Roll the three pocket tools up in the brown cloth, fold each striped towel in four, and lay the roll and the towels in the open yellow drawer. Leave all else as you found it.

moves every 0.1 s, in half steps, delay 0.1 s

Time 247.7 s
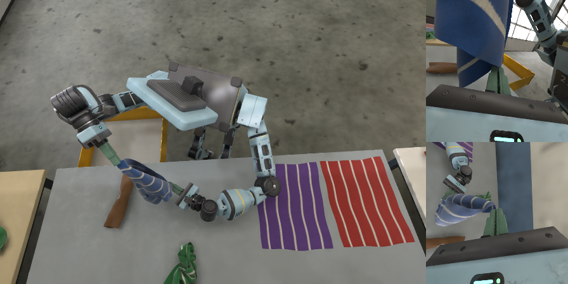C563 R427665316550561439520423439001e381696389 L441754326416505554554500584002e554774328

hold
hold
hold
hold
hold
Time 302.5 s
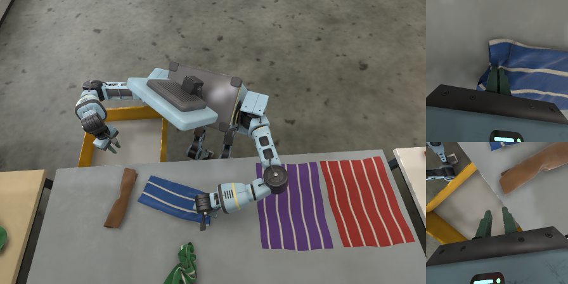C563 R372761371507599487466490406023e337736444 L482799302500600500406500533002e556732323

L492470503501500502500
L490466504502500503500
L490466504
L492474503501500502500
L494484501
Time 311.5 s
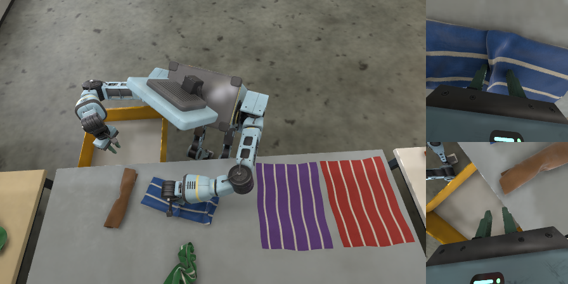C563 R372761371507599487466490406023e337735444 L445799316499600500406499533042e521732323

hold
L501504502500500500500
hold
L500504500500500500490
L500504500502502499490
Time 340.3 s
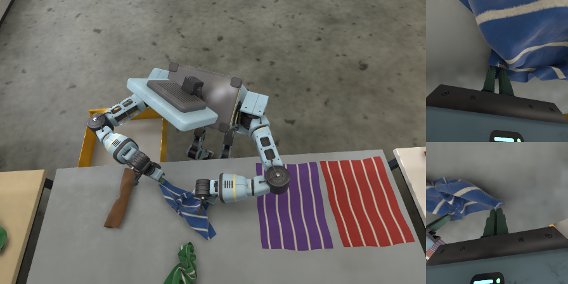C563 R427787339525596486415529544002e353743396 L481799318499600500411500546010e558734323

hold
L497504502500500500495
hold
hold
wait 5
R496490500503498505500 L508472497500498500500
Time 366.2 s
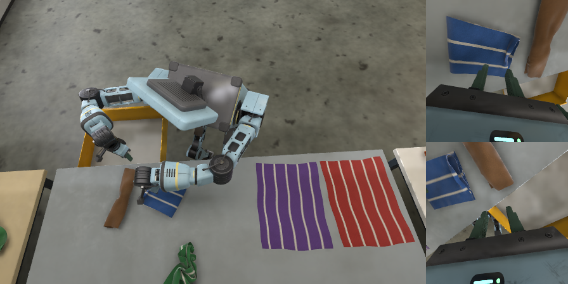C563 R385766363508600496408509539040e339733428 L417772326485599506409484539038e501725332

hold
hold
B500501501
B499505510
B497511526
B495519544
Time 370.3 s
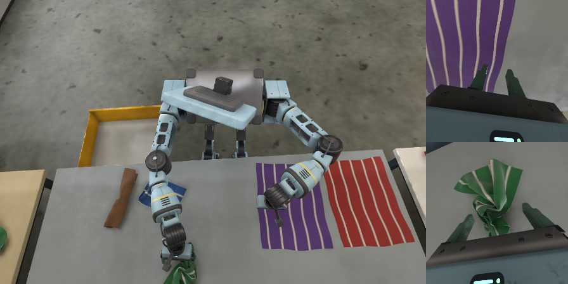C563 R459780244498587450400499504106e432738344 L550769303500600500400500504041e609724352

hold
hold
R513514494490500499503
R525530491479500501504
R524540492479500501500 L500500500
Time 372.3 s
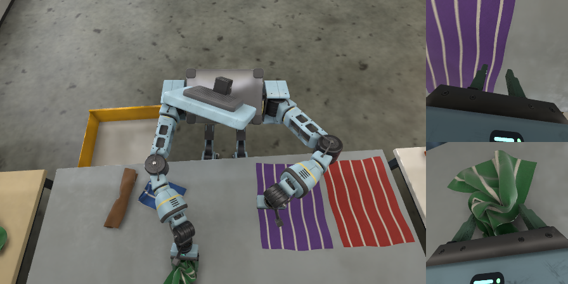C563 R464797241497576435400500504080e428748344 L550768303500600500400500503041e609724352

R500500500500500500494
hold
hold
hold
R500500500500500500490
R498500501500500500490
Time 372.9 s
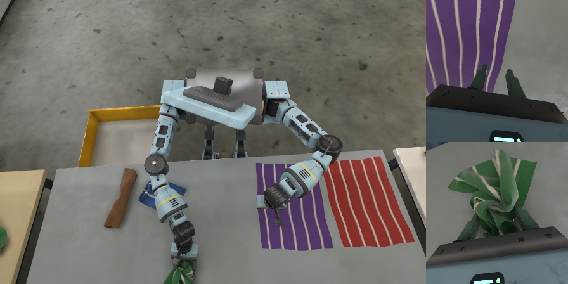C563 R464797241497576435400500504067e428748344 L550768303500600500400500503041e609724352

R499500503500500500496
hold
R500500500
hold
R500500500500500500490
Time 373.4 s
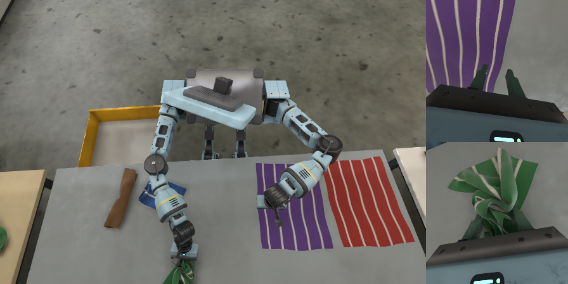C563 R464797241497576435400500504060e427748344 L550768303500600500400500503041e609724352

hold
R502500503
R511500514
R520498525
R531498537
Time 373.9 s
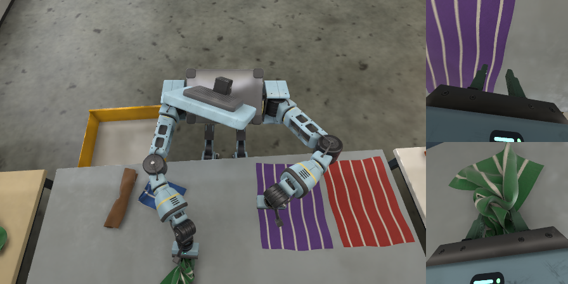C563 R466797244497576435400500504050e425748345 L550768303500600500400500503041e609724352

R539498547502500499500
R541500550
R542500549e488490503
R542500549e492488503
R542498549503500501500
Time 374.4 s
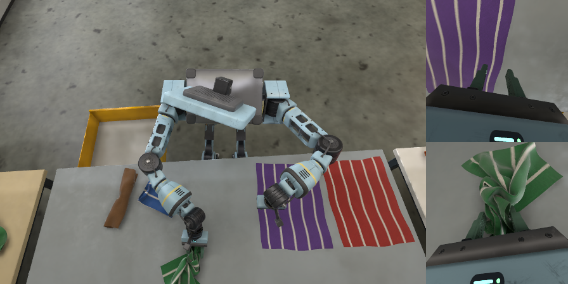C563 R476796257498576436400500504050e421746346 L550768303500600500400500503041e609724352

R542500549
R545502550
R546500551502500499500
R546500551504500500500
R545500552e514492496
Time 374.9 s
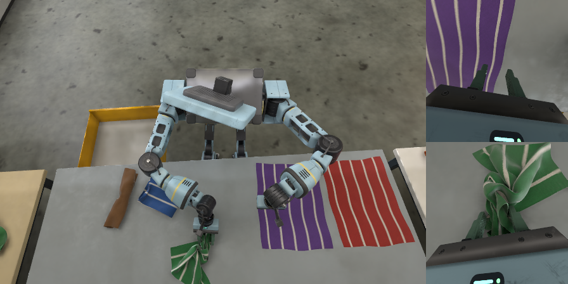C563 R488796271497578437400500504050e422746345 L550768303500600500400500503041e609724352

R543502553e512492497
R540500555502500499500e512496497
R538500557504500500500e511498498
R533502560504500500500e512498497
R529502562504500500500
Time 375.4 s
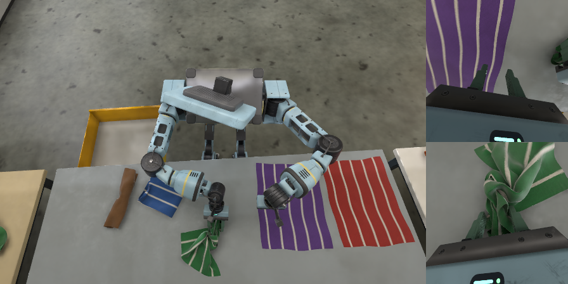C563 R498796287498579439400500504050e425744345 L550769303500600500400500503041e609724352

R528500567504500500500
R527500570504500500500
R527502570504500500500e512498497
R525502567504500500500e515496498 Le499496503
R520500558506500501500
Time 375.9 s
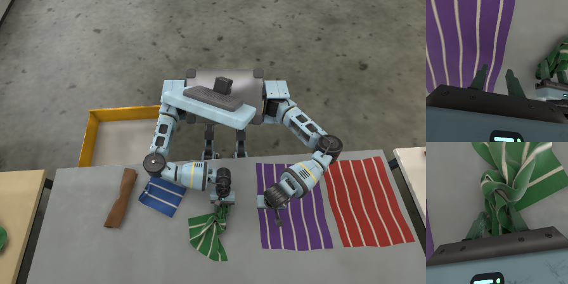C563 R505796305498581442400500504050e428744344 L550769303500600500400500503041e609724352

R515500547
R510502527
R503500508502500499500
R500500500
hold
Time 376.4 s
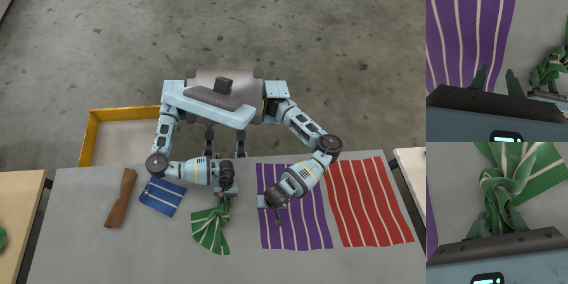C563 R507796312498583444400500504050e430745344 L550768303500600500400500503041e609723352

hold
R498500501500500500490
R496500500500500500490
R494500501500500500490
R496500505500500500490
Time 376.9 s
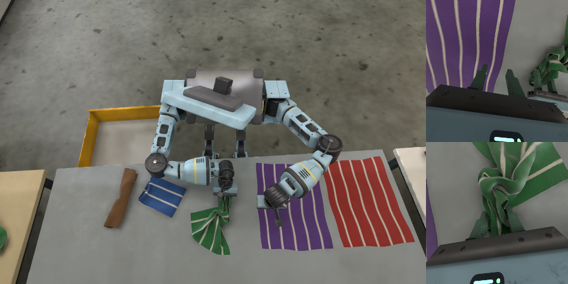C563 R506796312498583444400500504032e429745344 L550768303500600500400500503041e609723352

R501500513503500501490
R508502524504500500500
R516502537507500500500
R522500550507500500500e524496497
R524498558507500500500
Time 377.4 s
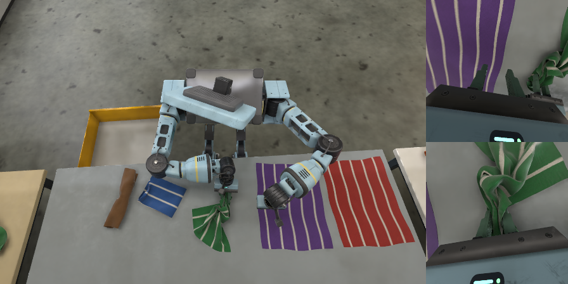C563 R509796320498585447400500504022e432745344 L550768303500600500400500503041e609723352

R526498560507500500500
R522500550506500499500
R516500540506500499510
R508498524
R505498511503500501517
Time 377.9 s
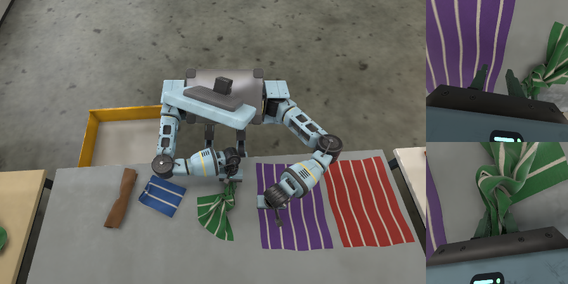C563 R513796332499587452400500504032e437746343 L550768303500600500400500503041e609723352

hold
hold
R500500500
R500498500500500500513
hold
R498496501500500500505
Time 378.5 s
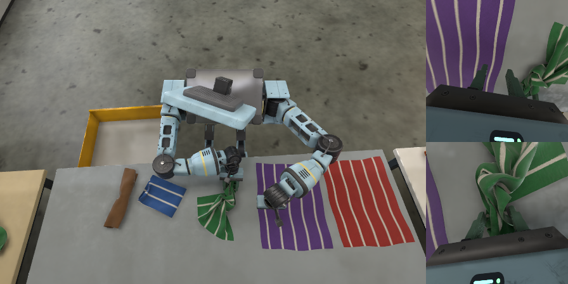C563 R513796332498588452400500504057e438746343 L550768303500600500400500503041e609723352

R498482504504500500500
R497464507509500499500
R495434510513500499500e488458500
R489414512518502498500e483424503
R483426511519506497500e480434506
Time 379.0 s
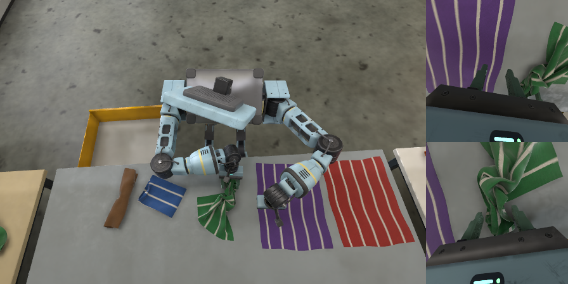C563 R512785334499591459400500504062e435737343 L550768303500600500400500503041e609723352

R476458508518512496494
R462484496516522495500 L502500499
R447500484516530495496 L504502500
R435504475517534494500 L507500500
R423504468517534494496 L509500499
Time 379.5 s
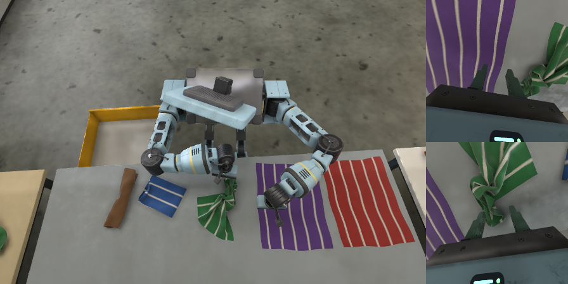C563 R502778333497597475402502522052e424736345 L551769303500600500400500503041e610723352

R418504464517534494500 L509500499
R420504463515534493496 L509500499
R426502464515534493500e444504521 L510500501
R436502469516534495496 L507500500
R453502478517534494500 L506500501
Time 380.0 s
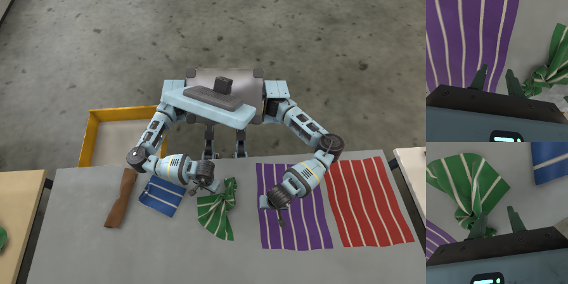C563 R481778323497600491415503552040e408738350 L553768303500600500400500503041e611723353

R470502486515532493500 L504500500
R484500493508520497500
hold
R501500502500500500500
hold
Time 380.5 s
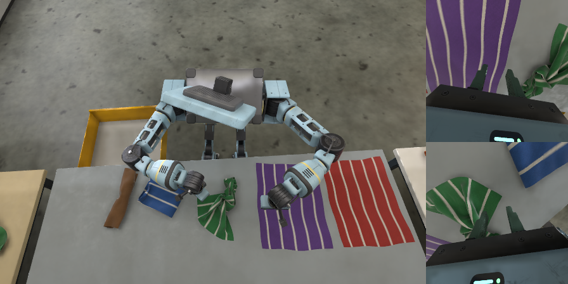C563 R476778321500600500426500567040e406740351 L554768303500600500400500503041e612724354

R500502500500502500500 L496502498
R500504496500514500500 L478508488
R499506494500526500500 L455516474
R497510492500532500500 L434522463
R495512492500532500500 L424524458
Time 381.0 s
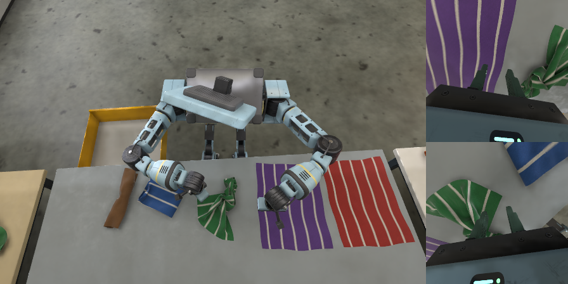C563 R476779320500600500435500576040e406741351 L548771299500600500400500503041e603725349

R495512489500532500500 L416526453e407506461
R495512489500532500500 L412528449e398510465
R495514489500532500500 L409528449e388516469
R495512489500532500500 L410528450e385516478
R495514492500530500500 L419528454
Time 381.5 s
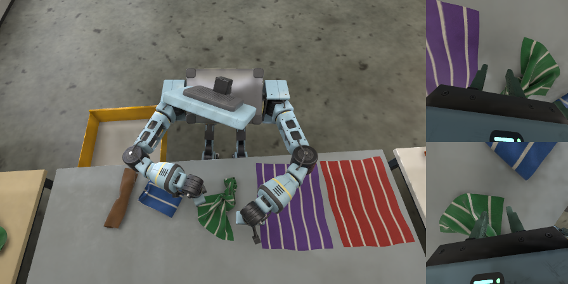C563 R475783317500600500461500592040e405743351 L524778286500600501400500503041e575729340

R496510490498528501500 L427520459
R496508493500526500500e500496500 L441518466
R498506497500522500500 L457512473
R500504496500520500500 L467510478
R501504497500516500500 L474508485
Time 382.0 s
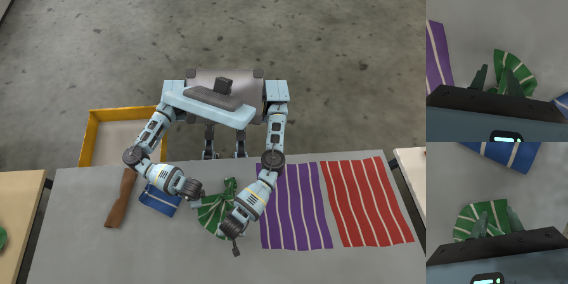C563 R474785315500600500484500599040e405743351 L508783277500600501400500503041e547734342

R499502498
hold
L502500499
hold
R500508500 L499510498497500499500
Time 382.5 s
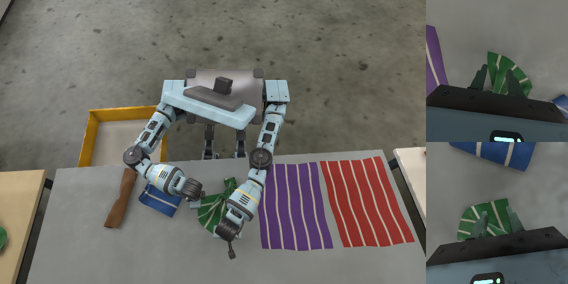C563 R474785315500600500489500599040e405743351 L506784276500600500400500503041e543735343

R503526501 L500528496492500498500
R506540501 L501544497488500500500
R506544501 L501550497487500501500
R506544501 L501548497487500501500
R504536502 L499538498491500501500
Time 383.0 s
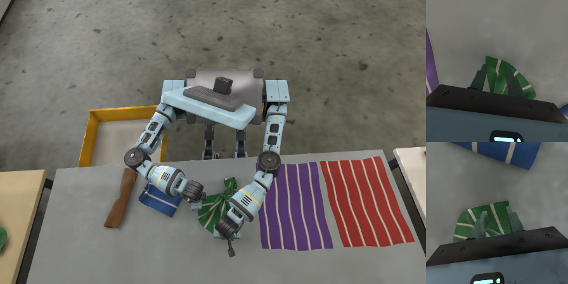C563 R475794315500600500489500599040e406748351 L505793275500600491400500503041e555738340

R501526502 L500526500
R500516500 L500516500
R499512498499500503497 L500512500500500500497
R500510500 L500506500
R500508500500500500500 L500504500
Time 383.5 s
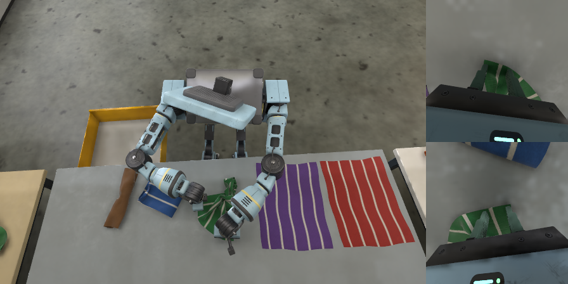C563 R475799315500600500489500599037e406750351 L505799275500599488400500503038e556741340

hold
hold
R500508500503500501494 L500504500500500500493
L499504498
hold
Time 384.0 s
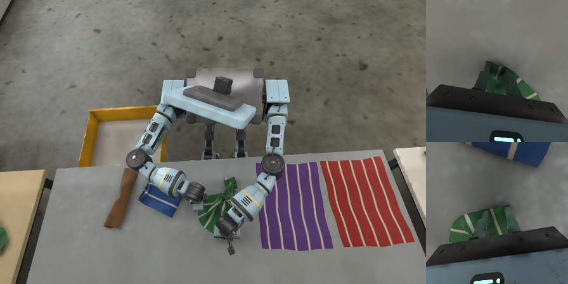C563 R475799315500600500490500599031e406750351 L505799275499599488400500503031e556741340

hold
R500508500500500500494 L500504500500500500495
L497504499
R499508498502500499494 L497504499499500498494
L496504500
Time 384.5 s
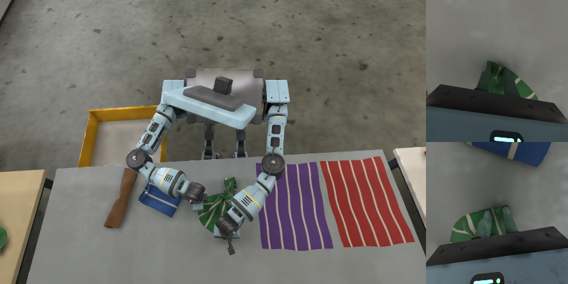C563 R475799315500600499490501599020e406750351 L505799275499599488400500503020e556741340

R500508496503500501495 L496504500502500499495
L494504499
R500508496501500502495 L494504499500502500495
R499508494500500500500
R500508496500500500497 L497504499500500500496
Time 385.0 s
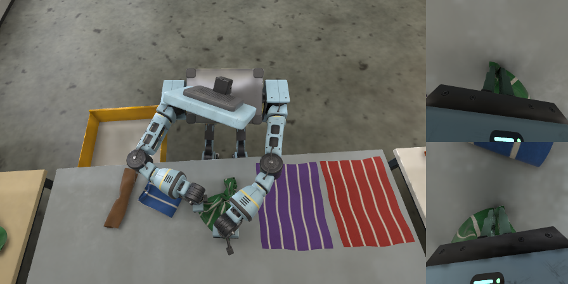C563 R475799314500600500489500599009e407750351 L504799275500599488400500504010e554741340

R500508496
R498508497503500501504 L497504499500500500504
R499508498502500499495 L497504499500500500495
R499508498500500500500
L497504499
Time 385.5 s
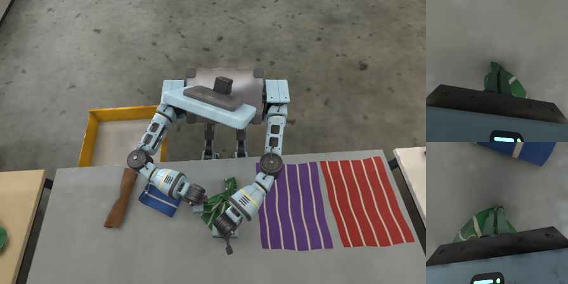C563 R475799313501600500489500599002e407750351 L503799275500599488400500504005e554741340

hold
hold
hold
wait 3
R497500499500496500500 L501496502
R496488498500492500500e497486499 L505484504e511484498
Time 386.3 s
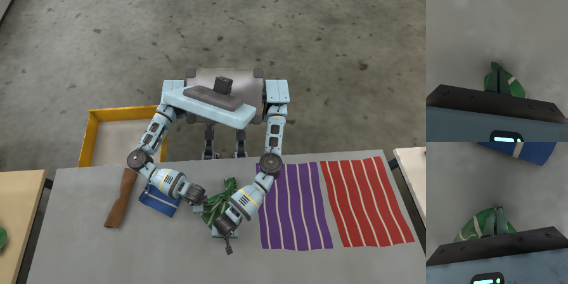C563 R475799313500600500489500599002e407750351 L503799275500599488400500504002e554741340

R496470498502490499500 L509470506e517474497
R497454499500488500500 L511458510e519470497
R497456499500488500500 L509458511
R497466499500490500500 L507468507
R497480499503492501500 L503482505
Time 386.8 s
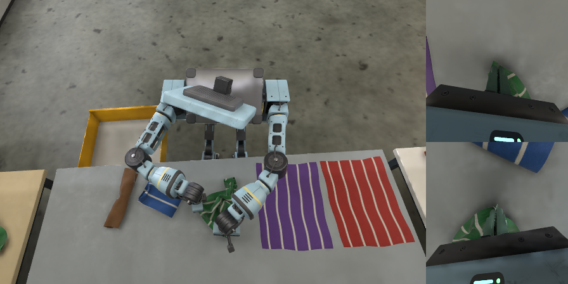C563 R474790313500600500479500598002e406745351 L505790277500599488400500504002e559734340

hold
hold
hold
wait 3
R498500501
hold
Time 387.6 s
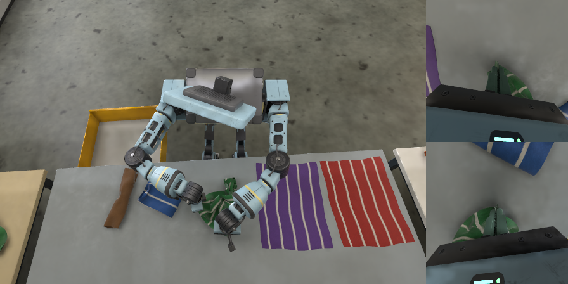C563 R474788313500600501477499597002e407744351 L506788278500599488400500504002e560734340

hold
hold
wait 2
R500486496497486502500 L508484505501504502500
R499470491495472503500 L516468511499506503500
R501456490495466503500 L524456516499508503500
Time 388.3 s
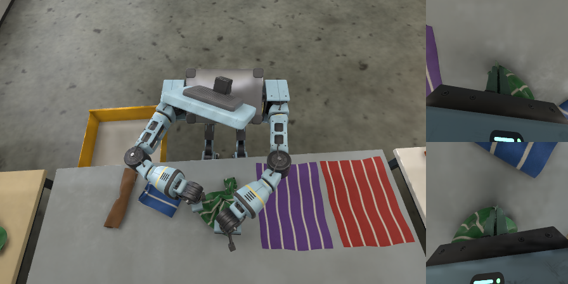C563 R474785312499600498467501594002e407742351 L507785279498599488400499506002e563732340

R498450489495464503500 L526452519499508503500
R498444485494464501500 L526446519499508503500
R498442485495466503500 L529442520499508503500e546464509
R500438486495466503500e506458501 L529440520499510503500
R500436486495466503500e507442503 L529436520499508503500
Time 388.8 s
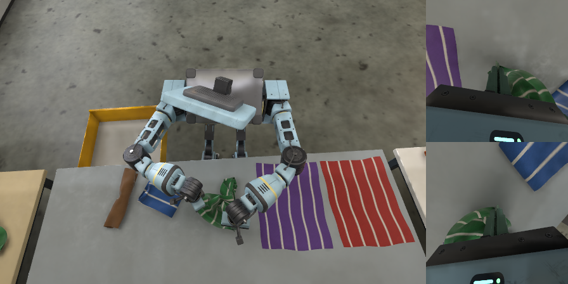C563 R473771308497600493439504579002e409734350 L515771284495599486401497514002e576724341

R498434482492466503500 L525434517499506503500
R498434482492468503500 L523434514498504504500
R498434482491468501500e508462505 L522434512496498505500
R500426481490466499500 L521428511496492505500
R502422480490466499500e510456508 L521422511496490505500
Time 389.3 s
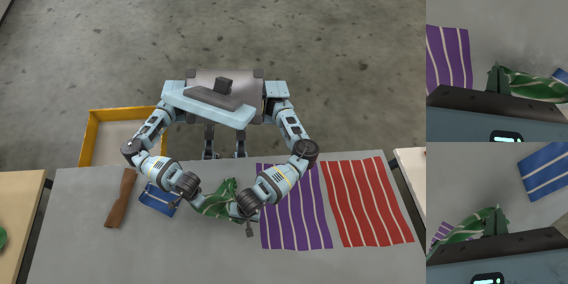C563 R473752303499599484417508556002e411722352 L521752288491598483401494514002e584715345

R502420477488468500500e514448510 L520420509494490506500
R501420476488468500500e515448512 L519420507494490506500
R502420477488466500500 L516422507494490506500
R500426477488466500500 L512426504494490506500
R500432477490470499500 L507432500495492503500e495466518
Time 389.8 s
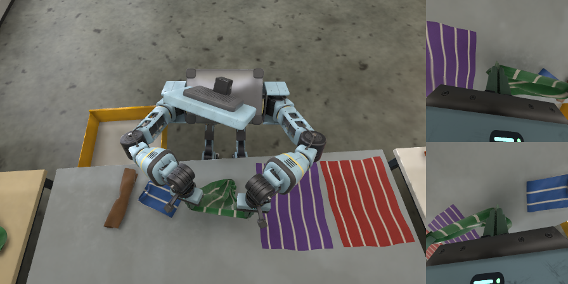C563 R474731297505597475404512527002e415711354 L526731290488597477401489506002e587706349

R498438475490478499500 L505438497492494503500
R498440475488488500500 L504440491490496504500
R498442475488494500500 L503442486490498504500
R498442475488494500500 L501444483489498502500
R496446474488494500500 L500446481489498502500
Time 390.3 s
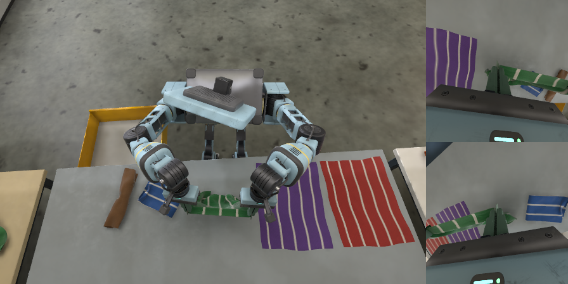C563 R474715291509594467402514513002e421704355 L526715287486594469401486504002e583699352

R496448474487494499500 L502448480489498502500
R497452476487494499500 L502452480488498503500
R497456476488494500500 L501456478488498503500
R496462479490494499500 L502462480489498502500
R498468482490494499500 L502468485489498502500
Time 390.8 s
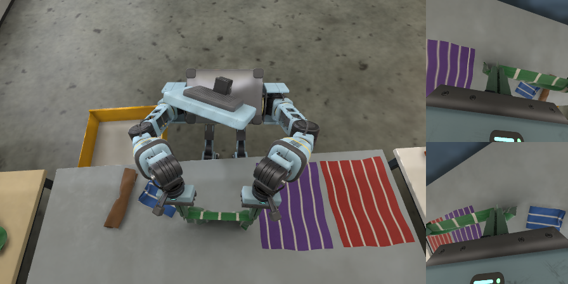C563 R474702284513590459401516505002e428699357 L526702282484590460401484504002e576695354

R496482490493498500500 L502482492
R498494497 L502494496497498499500
hold
hold
hold
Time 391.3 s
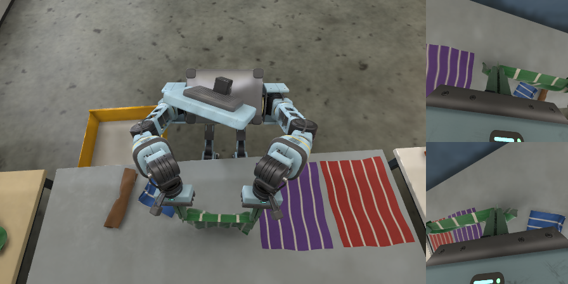C563 R473700283514589456401517504002e429698357 L526699281483589457401484504002e575694355

hold
hold
hold
hold
hold
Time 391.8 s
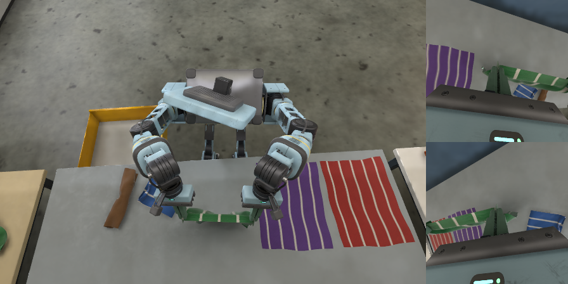C563 R473699283514589456401517504002e429698357 L526699281483589457401484504002e575694355

hold
hold
hold
hold
hold
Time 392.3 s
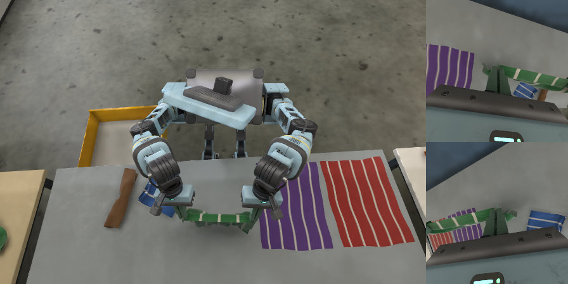C563 R473699283514589456401517504002e429698357 L526699281483589457401484504002e575694355

hold
hold
hold
hold
hold
